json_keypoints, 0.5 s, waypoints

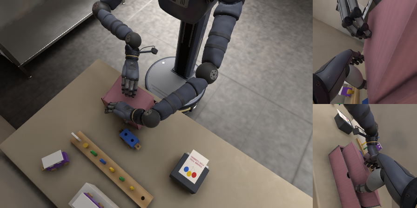R 546 59 102, 42 7 -91, 65 67 35, 72, tips 17 3 125, 21 91 125, 4 89 125, -12 90 122, -27 91 108. L 679 82 57, 35 -37 -86, 13 93 -35, 70, tips 15 -4 124, 21 -89 125, 4 -89 125, -12 -90 122, -27 -91 108. Base. Camera 863 445 898, -37 -27 -89, -61 79 1
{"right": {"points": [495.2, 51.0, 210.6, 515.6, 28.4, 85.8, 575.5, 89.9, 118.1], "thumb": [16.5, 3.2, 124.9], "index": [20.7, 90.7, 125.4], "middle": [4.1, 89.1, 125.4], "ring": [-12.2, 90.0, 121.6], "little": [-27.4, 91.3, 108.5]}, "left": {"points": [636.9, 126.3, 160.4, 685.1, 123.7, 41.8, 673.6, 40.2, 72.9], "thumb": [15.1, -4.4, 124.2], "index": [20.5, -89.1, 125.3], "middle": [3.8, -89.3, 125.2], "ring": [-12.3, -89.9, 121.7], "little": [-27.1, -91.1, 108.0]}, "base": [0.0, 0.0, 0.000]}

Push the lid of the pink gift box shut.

{"right": {"points": [498.3, 55.2, 213.2, 514.7, 32.7, 90.3, 567.5, 84.6, 112.1], "thumb": [13.2, 8.2, 123.7], "index": [20.7, 88.0, 125.3], "middle": [4.1, 89.2, 125.4], "ring": [-12.1, 90.1, 121.7], "little": [-27.4, 91.3, 108.6]}, "left": {"points": [637.2, 126.5, 159.7, 685.4, 123.6, 41.1, 673.9, 40.7, 72.0], "thumb": [15.1, -5.5, 124.3], "index": [22.1, -89.7, 125.3], "middle": [3.8, -89.5, 125.2], "ring": [-12.2, -90.0, 121.7], "little": [-27.1, -91.3, 108.0]}, "base": [0.2, 0.0, 0.000]}
